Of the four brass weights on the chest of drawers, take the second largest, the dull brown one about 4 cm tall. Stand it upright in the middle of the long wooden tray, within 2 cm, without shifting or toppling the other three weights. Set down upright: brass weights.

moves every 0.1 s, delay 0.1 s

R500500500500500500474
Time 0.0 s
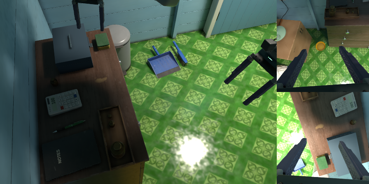C557 R455649422495598481401497510080e437576483 L577645346444577469460507591080e625604417

R497502499499503501500
R492505497498506502500
R487509495496511503500
R482511492494516505500
R479513491493518506500
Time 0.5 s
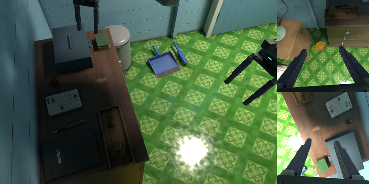C557 R451651420489597478402494521054e438577483 L577645346444577469460507591080e625604417

R478514491493519506500
R478513492493519506500
R478513492493519507500
R478513492493518507500
R478513492493518507500
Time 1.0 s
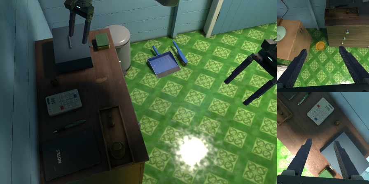C557 R440658416471592473416489553054e440586483 L577645346444577469460507591080e625604417

R478513493493519506500
R478513493493519506500
R478513493493519506500
R478513493493518507500
R479513493493519507500
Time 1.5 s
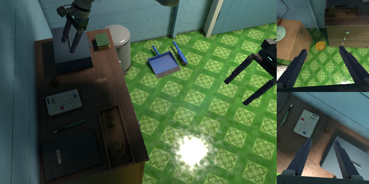C557 R429665412453585475439489578054e445598480 L577645346444577469460507591080e625604417

R479513493493519506500
R479513494493519506500
R478513494493518506500
R479512494494517506500
R481511494494517506500
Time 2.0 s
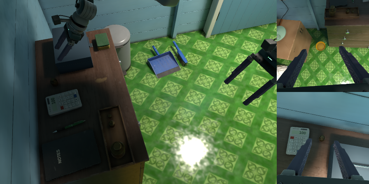C557 R418672409437576484469494595054e452610473 L577645346444577469460507591080e625604417

R484509495495515505500
R488507497496511504500
R492504498497506503500
hold
hold
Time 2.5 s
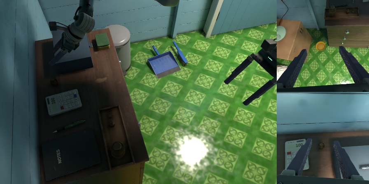C557 R411676407430571492488500599054e457615465 L577645346444577469460507591080e625604417

R500500500500500500500
R500502500 L500502500
R500508500e502509500 L500508500e500508500
R500515500e502517500 L500515500e500516500
R500522500e501523500 L500522500e500522500
R500527500e501524498 L500527500e499523500
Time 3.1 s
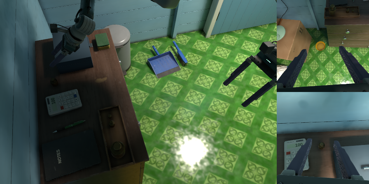C557 R411679407430571492488500599054e458619465 L577649346444577469460507591080e625607417

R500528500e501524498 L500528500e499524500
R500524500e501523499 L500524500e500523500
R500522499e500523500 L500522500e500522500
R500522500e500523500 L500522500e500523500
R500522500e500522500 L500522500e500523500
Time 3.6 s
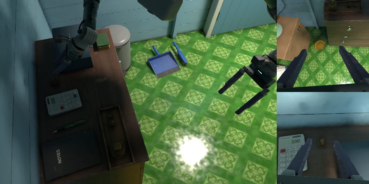C557 R411692407430571492488500599054e458631464 L577661346444577469460507591080e625619418

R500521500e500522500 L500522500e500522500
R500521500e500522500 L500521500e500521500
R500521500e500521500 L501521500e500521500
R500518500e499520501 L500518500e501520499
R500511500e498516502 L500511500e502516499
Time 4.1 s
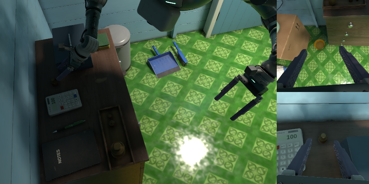C557 R411703407430571492488500599054e458642464 L577673346444577469460507591080e625630418

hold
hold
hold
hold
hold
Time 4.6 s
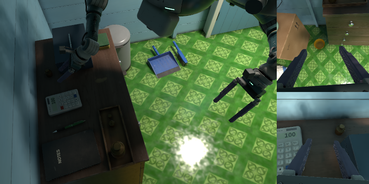C557 R411706407430571492488500599054e458646465 L577675346444577469460507591080e626634417

R493496498500499497500
R484490497501498494500
R473483500502496492500
R468481504502495490500
R467482512502494489500
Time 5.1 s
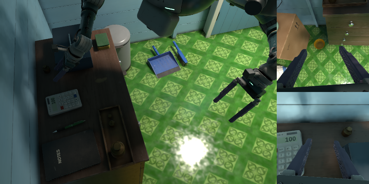C557 R406702407435575491485499599054e453642465 L577675346444577469460507591080e625634417

R469486521502494488500
R474497528502494488500
R480509532502494488500
R486523529501496492500
R491532524501498495500
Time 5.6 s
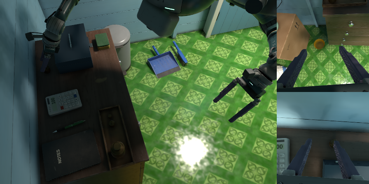C557 R391698417453587488475500597054e444630472 L577675346444577469460507591080e625634417

R496535515
R497531508
R498526503
R498521501
R498515500
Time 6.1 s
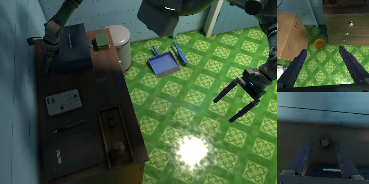C557 R388714425457589488473500596054e446634469 L577675346444577469460507591080e625634417

R499510500
R499505500
R500502500
hold
hold
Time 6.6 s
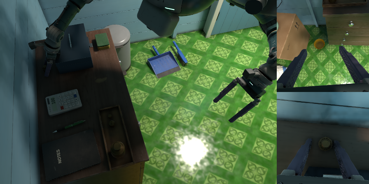C557 R388718425457589488473500596054e447636466 L577675346444577469460507591080e625634417

R499500503500500500460
R498500505500500500460
R499500504500500500460
R500500502500500500460
R500500500500500500461
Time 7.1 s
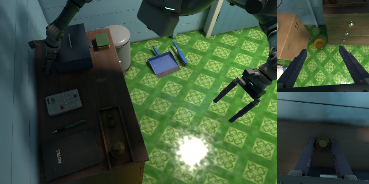C557 R387718426457589488473500596034e447636467 L577675346444577469460507591080e625634417

hold
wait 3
R500499499
R501493497
R503484493
R507474487
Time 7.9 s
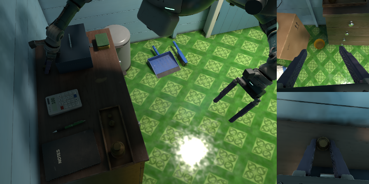C557 R388718426457589488473500596032e447636467 L577675346444577469460507591080e625634417

R513468480
R522466472500497500500
R529468466500494500500
R535473461499489500500
R538478458499484500500e502505492
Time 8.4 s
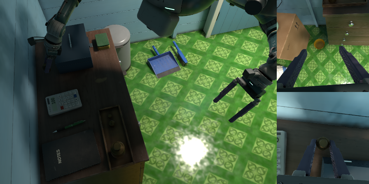C557 R396703415457589487470500595032e444632470 L577675346444577469460507591080e625634417

R540483458500482499500
R542487457500482499500
R543491457500482500500
R544494458500482500500
R544496458499482500500
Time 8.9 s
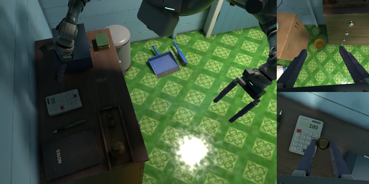C557 R416695394463589475443500583032e446635464 L577675346444577469460507591080e625634417

R544497458499482500500
R545499459500482500500
R545501459500482499500
R546503459500482499500
R545505460499482500500
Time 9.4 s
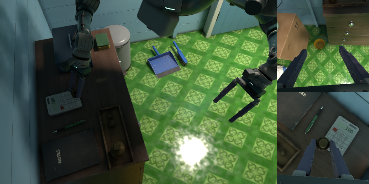C557 R439694373472589465421500561032e451639449 L577675346444577469460507591080e625634417

R545506461499482500500e521505469
R545507461499482500500
R546509460500482500500
R544511462500483500500
R541513465499485499500
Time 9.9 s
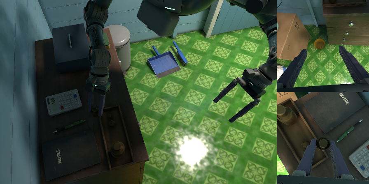C557 R462698353485589458406499533032e461641432 L577675346444577469460507591080e625634417

R535514470499488499500
R527514477499493500500
R519512483500497500500
R509507492
hold
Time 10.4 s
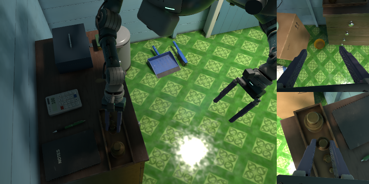C557 R478705338493589456401500516032e475637418 L577675346444577469460507591080e625634417

R499500500
hold
hold
R499504502
R498509504
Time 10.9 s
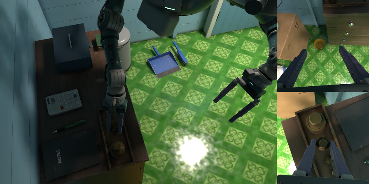C557 R479705338493589456401500516032e476636417 L577675346444577469460507591080e625634417

R498513505
R499514504
R500515502
R500515501
R500512499
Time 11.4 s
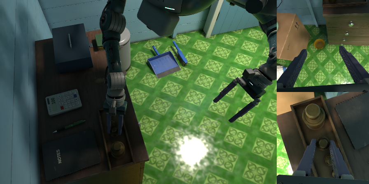C557 R478712340493589456401500516032e478637418 L577675346444577469460507591080e625634417

R500509499
R500506499
R500503500
hold
hold
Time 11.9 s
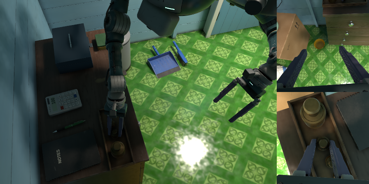C557 R478716340493589456401500516032e482636415 L577675346444577469460507591080e625634417

R500501500500500500520
hold
hold
hold
hold
R500500500
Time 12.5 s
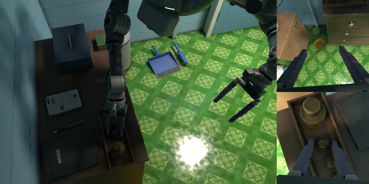C557 R478716340493589456401500516046e482635415 L577675346444577469460507591080e625634417

hold
hold
R500497501
R500491503
R501483506
R501473509
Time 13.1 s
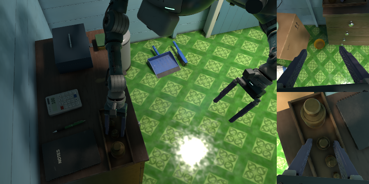C557 R478715340493589456401500516052e480637417 L577675346444577469460507591080e625634417

R502466512
R502461514
R502458514
R502457514e484500511
R502461512
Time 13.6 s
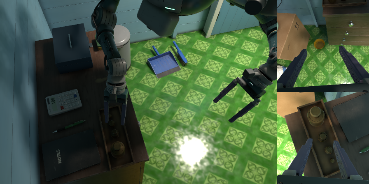C557 R479698346493589455401500516052e468640426 L577675346444577469460507591080e625634417

R502469510
R501480506
hold
R500498500
hold
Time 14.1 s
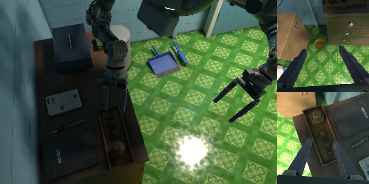C557 R480684350493589455401500516052e463639428 L577675346444577469460507591080e625634417

hold
hold
hold
hold
hold
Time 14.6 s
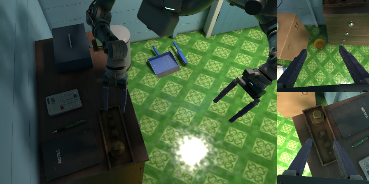C557 R480684350493589456401500516052e464639428 L577675346444577469460507591080e625634417

hold
hold
hold
hold
hold
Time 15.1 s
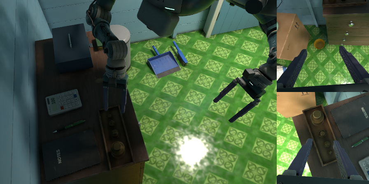C557 R480684350493589456401500516052e464639428 L577675346444577469460507591080e625634417

done
